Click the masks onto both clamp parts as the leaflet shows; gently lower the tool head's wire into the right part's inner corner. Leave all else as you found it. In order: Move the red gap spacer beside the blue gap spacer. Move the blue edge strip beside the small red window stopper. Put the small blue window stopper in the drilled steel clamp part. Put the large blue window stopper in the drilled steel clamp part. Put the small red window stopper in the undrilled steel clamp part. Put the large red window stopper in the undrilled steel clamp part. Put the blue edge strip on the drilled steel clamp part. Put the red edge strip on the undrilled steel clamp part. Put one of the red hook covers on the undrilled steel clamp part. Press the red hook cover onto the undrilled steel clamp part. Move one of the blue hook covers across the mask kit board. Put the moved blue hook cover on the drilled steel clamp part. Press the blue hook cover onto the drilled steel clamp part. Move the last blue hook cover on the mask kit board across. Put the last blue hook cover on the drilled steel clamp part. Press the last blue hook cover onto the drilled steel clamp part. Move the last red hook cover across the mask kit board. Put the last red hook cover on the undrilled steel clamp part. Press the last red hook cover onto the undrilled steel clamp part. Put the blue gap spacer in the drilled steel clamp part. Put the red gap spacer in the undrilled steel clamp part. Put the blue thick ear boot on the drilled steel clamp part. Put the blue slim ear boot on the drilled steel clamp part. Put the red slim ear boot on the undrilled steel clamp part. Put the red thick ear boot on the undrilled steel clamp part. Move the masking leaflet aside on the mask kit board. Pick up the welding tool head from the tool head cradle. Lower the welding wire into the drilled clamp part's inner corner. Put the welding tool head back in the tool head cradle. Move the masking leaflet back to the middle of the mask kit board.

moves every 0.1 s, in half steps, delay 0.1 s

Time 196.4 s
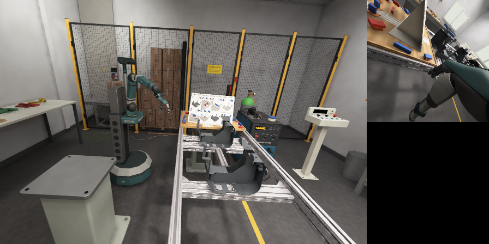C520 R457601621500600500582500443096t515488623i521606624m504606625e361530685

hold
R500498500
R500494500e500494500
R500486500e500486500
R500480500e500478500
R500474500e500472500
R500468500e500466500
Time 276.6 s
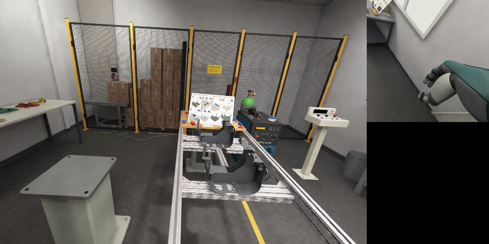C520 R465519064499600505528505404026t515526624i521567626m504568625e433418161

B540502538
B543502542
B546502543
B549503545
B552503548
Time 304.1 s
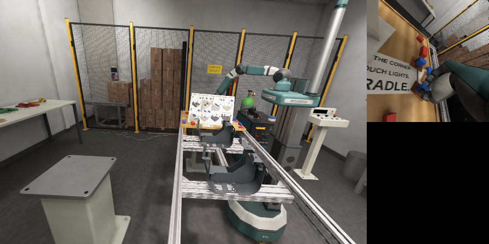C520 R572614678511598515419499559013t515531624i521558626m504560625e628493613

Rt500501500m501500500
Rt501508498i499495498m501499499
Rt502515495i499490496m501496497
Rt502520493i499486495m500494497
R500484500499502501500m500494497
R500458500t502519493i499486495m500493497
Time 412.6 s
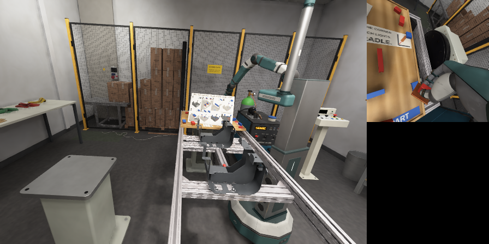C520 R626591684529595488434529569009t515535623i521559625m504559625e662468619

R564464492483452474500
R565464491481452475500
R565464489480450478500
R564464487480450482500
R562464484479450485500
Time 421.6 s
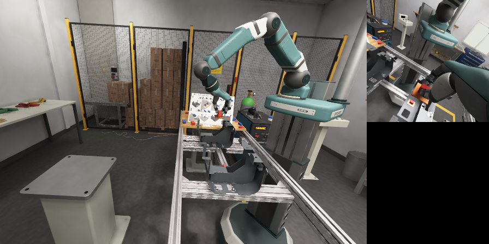C520 R550548443501597526600500498009t515535624i521559625m505560625e590449448

R504580497
R501596496500500502500
R501606496
R503606495500500502500
R503606495500500502500
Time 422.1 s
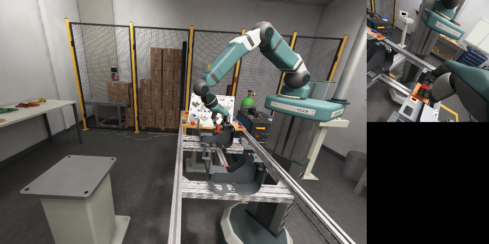C520 R550569442500596526600500498009t515535624i521559625m505560625e584459445

R503604495
R503604495500500502500
R503606495
R503606495
R503604495499500504500
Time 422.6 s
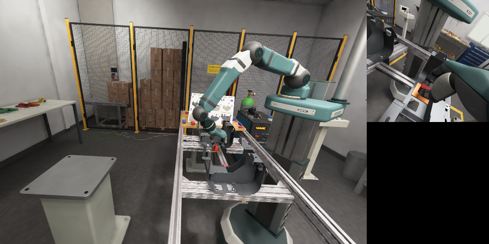C520 R551601440500596528600501498009t515535624i521559625m505560625e575485441

R503592495t503516494i499488495
R503576495
R502556498500500502500
R500536500
R500516500
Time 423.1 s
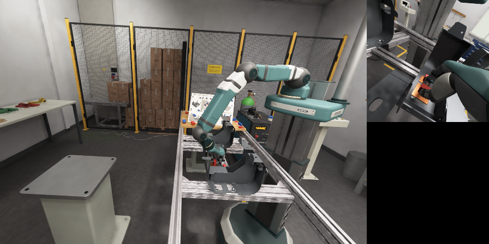C520 R552622439498596528600502498009t516535624i521559625m505559625e574501439

hold
hold
R500500500498498500500
R500504502496496501500
R502508502496496501500
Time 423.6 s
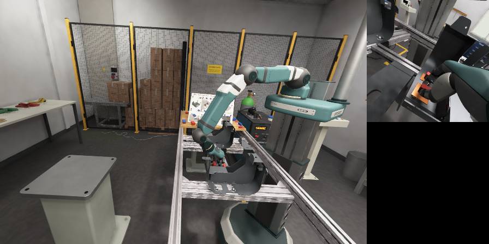C520 R552624439497596527600503499009t516535624i521559625m505559625e574502439

R502510502
R500510500498498500500
R500508500
R500506500
R500504500
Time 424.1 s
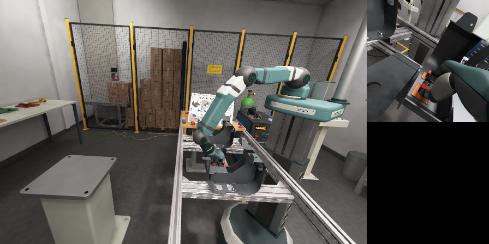C520 R552626439497597525600503501009t516535624i521559625m505559625e574503440

R500504500
R500506500
R500506500
R500506500
R500500500 B500500500
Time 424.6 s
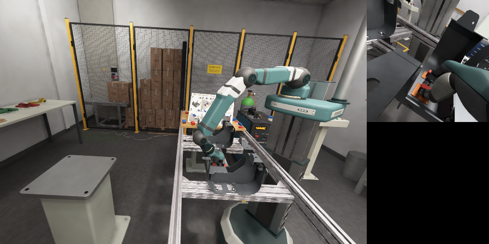C520 R552627439496597525600503501009t516535624i521559625m505559625e574504440

hold
hold
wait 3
R503502504
R505502505
R505502505
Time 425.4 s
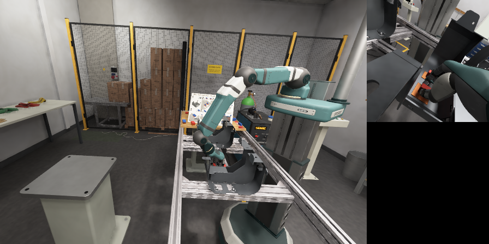C520 R553627440496597525600503501009t516535624i521558625m505559625e574504440

R505502505
Rt502517494m500497499
R503504504
R500506500
R498506498
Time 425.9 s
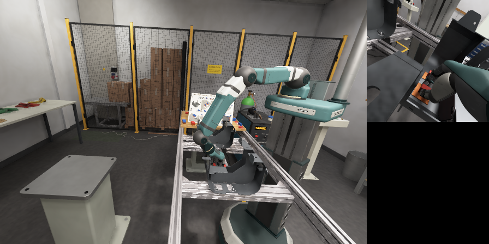C520 R553628440497597525600503501009t515534624i520558624m504559625e573504440

hold
hold
hold
R500500500
hold
hold
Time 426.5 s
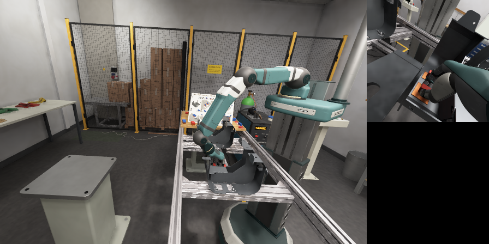C520 R552627440497597525600503501010t515534624i521559625m504559625e574504440

hold
R500500500
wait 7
Rt502514496i500491497
Rt501505499i500497499m500499500
Rt500499500i500501500m500501500
Rt500497500i500503500m500503500
Rt500495500i500505500m500505500
hold
Rm500504500
Rt500498500i500502500
R500496500i500502500
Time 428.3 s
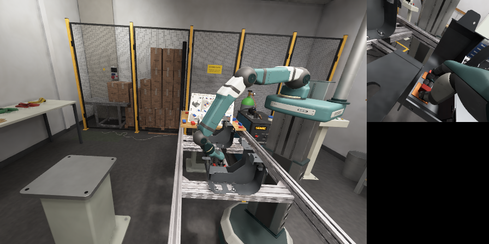C520 R552627440497597525600503501020t515529624i521564625m504565625e574504440

R500478500
R500452500t500499500
R500420500
R498394502502502500500
R487386508505510505500
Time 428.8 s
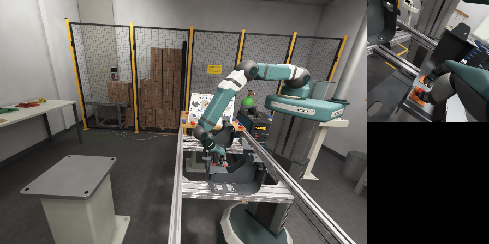C520 R552615440496597525600504501023t515528624i521566625m504566625e575488440

R475392518506522513500
R462416529510532523500
R455440534513542526500
R451452535513546528500
R449454535511546529500
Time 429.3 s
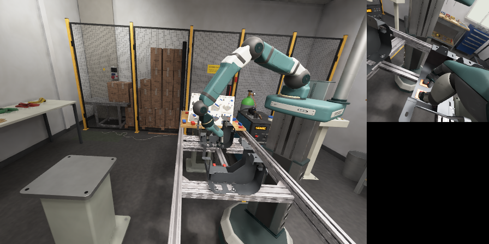C520 R543591447487593535594522475023t515528624i521566625m504566625e578469449

R449456537509546529500
R452456540509548529500
R454458542507548527500
R455458544507548527500
R455456546505548528500
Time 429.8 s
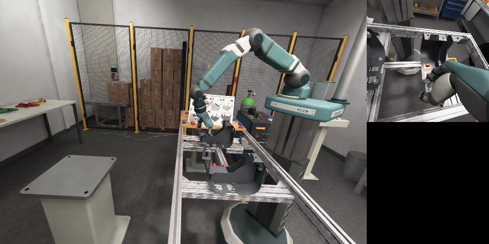C520 R531580457482586548569545444023t515528624i521566625m504566625e580461456

R455456546504550526500
R455458548502550526500
R456458550500550526500
R458456554500548526500
R461456557498548525500
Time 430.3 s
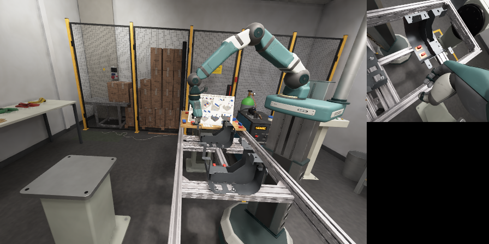C520 R519569471487580558524559423023t515528624i521566625m504566625e584454465

R462456561498550525500
R462458561496550525500
R464458561496550527500
R464456565494548527500
R467454568494548527500
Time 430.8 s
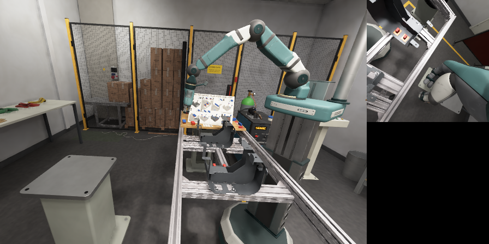C520 R509557487497580560473557422023t515528624i521566625m504566625e588448473

R469456570492548528500
R471456572492548528500
R474456573490548528500
R474456573490546528500
R476458573490544526500
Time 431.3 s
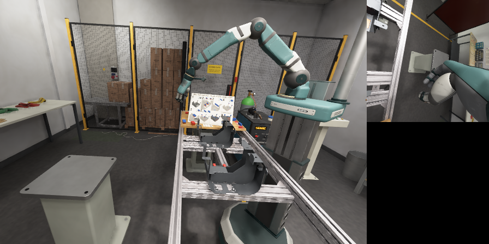C520 R501544507503585553425537445023t515528624i521566625m504566625e594443482

R480464562490536524500
R486472549493528519500
R493484530496516513500
R498494511
hold
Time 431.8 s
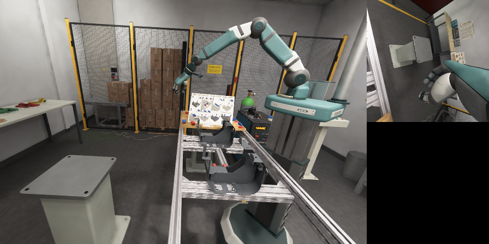C520 R497537519501588547409520464023t515528624i521566625m504566625e596442486

hold
hold
hold
B493500507
B481500521
R504498501 B467499538
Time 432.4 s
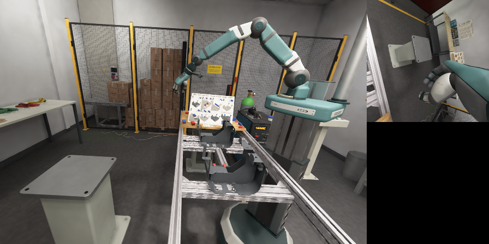C520 R497537518501588547409520464023t515528624i521566625m504566625e599442486

R508494503 B456498553
R506496499 B446497563
B441496567
R500502500 B439496569
B442496565
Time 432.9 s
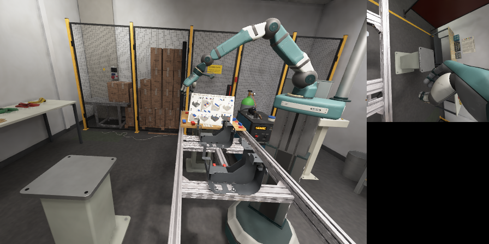C520 R514537499491588546419520445023t515528624i521566625m504566625e620442489

B448497558
B456497548
B469498534
R496502499 B483499517
R494502499 B492499501
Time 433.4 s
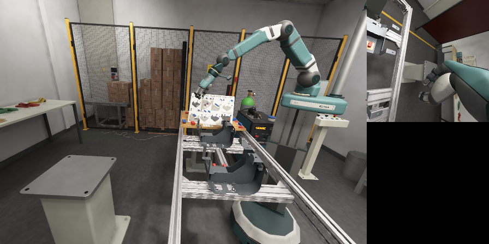C520 R530537486482588543430520432023t515528624i521566625m504566625e634442493

B491499488
B482500475
R504498509 B470500462
R506496511 B460501451
B452502441
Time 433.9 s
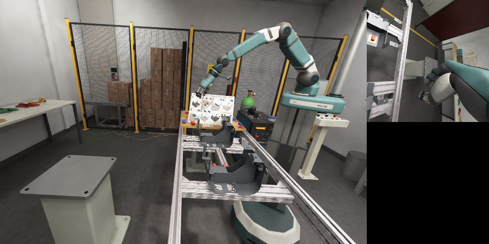C520 R534537507486588545425520437023t515528624i521566625m504566625e640442511

R500500500 B446503433
B441503428
B437504423
R504496502 B435505420
B435505421
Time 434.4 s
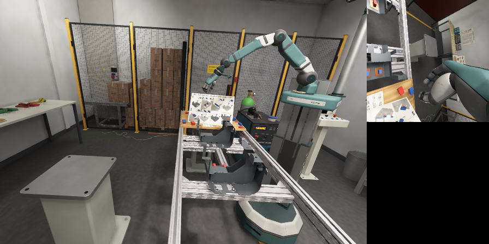C520 R555537567497588547413520456023t515528624i521566625m504566625e657442543

R502500498500500500500 B437504425
B441504429
B446504434
B453503443
R497500497 B460502454
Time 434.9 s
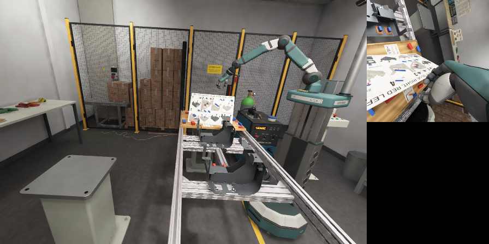C520 R601537635511588546403520484023t515528624i521566625m504566625e694442584

B470502466
R496500495 B480501477
B491501490
R494502496
hold
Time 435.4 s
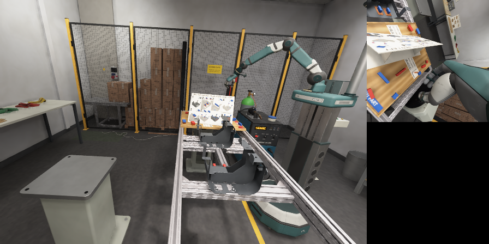C520 R620537653515588545402520493023t515528624i521566625m504566625e705442592

R500500500
hold
hold
hold
hold
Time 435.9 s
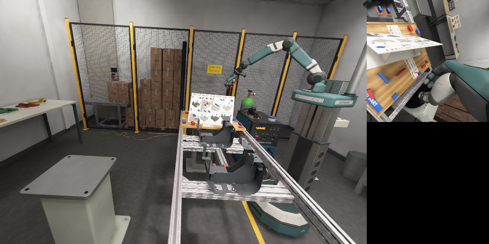C520 R620537653515588545402520493023t515528624i521566625m504566625e705442592

hold
hold
R500522500 B500500500
R499548498
R499574498
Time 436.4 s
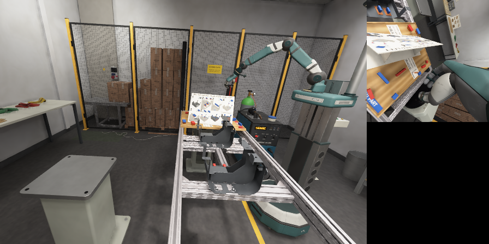C520 R620540653515588545402520493023t515528624i521566625m504566625e703444593

R500590500
R500596500
R502598499
R501598497
R499598498
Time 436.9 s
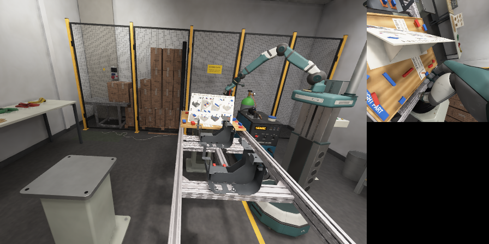C520 R620565653515588544402520493023t515528624i521566625m504566625e695456598

R499596498
R501598497
R501598497501500502500
R499596498
R499584498
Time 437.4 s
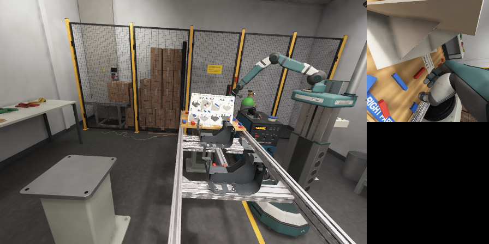C520 R620591653515588544402520493023t515528624i521566625m504566625e688474603

R501570497
R501550497
R500534500
R500516500
R500504500
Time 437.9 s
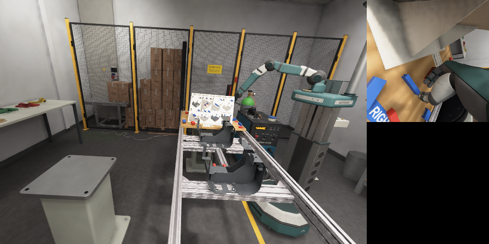C520 R620606652515588545402520493023t515528624i521566625m504566625e686483604

hold
R501500497
R499502498
R500510500
R502520499500502500500
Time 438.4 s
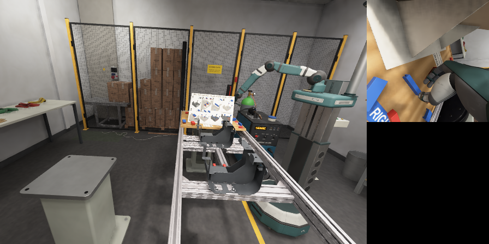C520 R620607652514588545402520493023t515528624i521566625m504566625e686484604

R501530497499502503500
R501536497
R499536498
R500530500
R500520500
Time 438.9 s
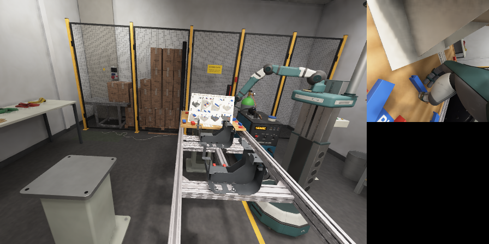C520 R620616652514589544402519494023t515528624i521566625m504566625e684492605

R500512500
R500506500
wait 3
Rt500501500m500499500
Rt501507498i500497499m500497499
Rt500502500i501500500m500499500
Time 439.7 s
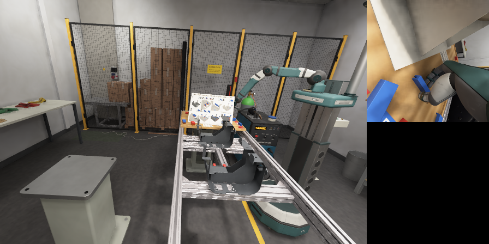C520 R620618652514589544402519494022t515528624i521566625m504565625e684493605

Rt501508498i500496499m500497499
Rt501513496i500492498m500496498
Rt500499501i500499501m500499500
Rt500499501i500501501
Rt500505499i500496499m500498500
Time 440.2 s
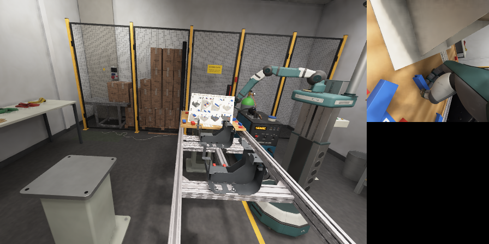C520 R620617652514589544402519494013t516534623i521563625m504563624e684493605

Rt501515495i499490497m500494498
Rt501512496i500492497
R500500500499504503500t501508498i500494498m500496499
R502498499499508507500t501504499i500497499m500497500
R503498501498512514500t500503500i500498500m500498500
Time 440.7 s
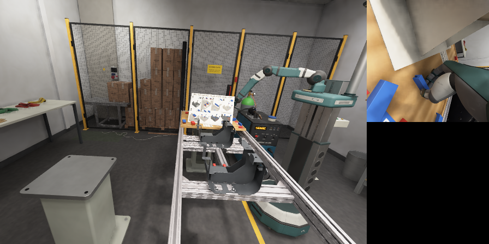C520 R620617652513589544402517496010t516536623i521561624m504561624e684493605

R503500501499518521500t500501500i500499500m500499500
R501500502496522522500t499500500i499500500
R501500502489524519500t500499500i500501500m500500499
R499500503484524513500t500499500m500501500
R500500504481524507500m500499500
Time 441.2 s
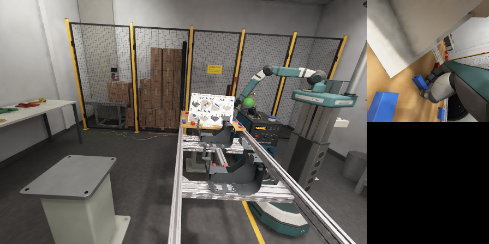C520 R620617652506592538401502511012t515534624i521562625m504561625e685493606

R500498504480524505500
R500498504480526505500
R500498504480526505500t500499500m500499500
R500500504481526507500
R500498504482526509500
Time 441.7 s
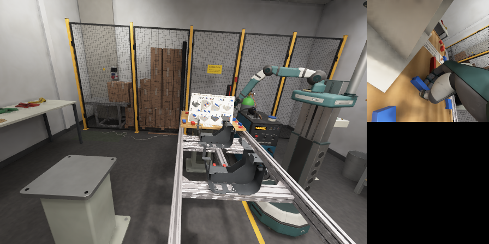C520 R620617653507598518407500536014t515533624i521563625m504561625e686493607

R502498504482526509500
R502500504482526509500
R502500504485526510500
R502500504485526510500
R501500502485526510500t500501500
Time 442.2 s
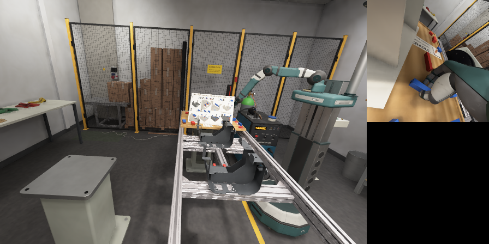C520 R620617653500600501419500558015t515532624i521563625m504561625e687493608

R501502502485526510500
R504502503483528511500
R504500503485526510500
R504500503488520508500
R501500502
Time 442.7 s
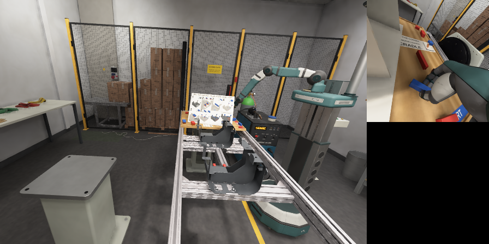C520 R620617653490599488435503576015t515532624i521563625m504561625e687493609

R499500498505492497500
R499500498512478492500
R499500498515474490500
R497500499515474490500t500499500m500502500
R496500497515476490500
